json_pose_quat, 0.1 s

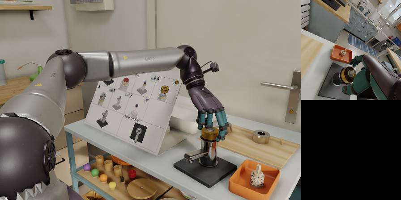R 599 -21 125, 0 -1 -100, -32 -95 1, 70, tips 15 4 124, 24 90 126, 6 89 126, -10 41 64, -21 39 58. Base. Camera -39 -345 462, 71 62 -32, 66 -75 -1
{"arm": {"position": [0.599, -0.021, 0.125], "rotation": [0.003, 0.987, -0.162, 0.002], "gripper": 0.070, "thumb": [0.015, 0.004, 0.124], "index": [0.024, 0.090, 0.126], "middle": [0.006, 0.089, 0.126], "ring": [-0.010, 0.041, 0.064], "little": [-0.021, 0.039, 0.058]}, "base": [0.000, 0.000, 0.000]}

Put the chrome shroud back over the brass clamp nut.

{"arm": {"position": [0.600, -0.021, 0.129], "thumb": [0.015, 0.005, 0.124], "ring": [-0.010, 0.041, 0.065], "little": [-0.021, 0.039, 0.059]}}
